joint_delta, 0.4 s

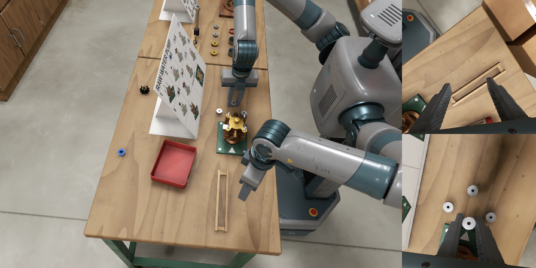R joints 120 16 -108 116 -67 71 -1, 464 -5 77, 0 0 -100, -100 -5 0, 24. L joints -12 132 17 119 127 -72 4, 451 393 171, 0 0 -100, 51 86 0, 69. Torso joints 571. Base. Camera 630 733 944, -4 -56 -83, -100 -2 6

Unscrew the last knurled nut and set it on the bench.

R463487443522434436621476 L500500500501499501501500 B500500500
